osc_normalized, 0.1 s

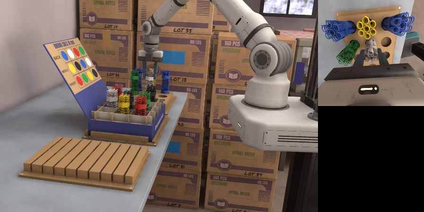R 474 -454 118, 0 1 -100, -98 18 0, 38. Base. Camera 458 1178 447, -2 -96 -28, -100 1 4

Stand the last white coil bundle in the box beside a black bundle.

[-0.002, 0.003, 0.071, 0.000, 0.000, 0.000, 0.35, 0.000, 0.000, 0.000]
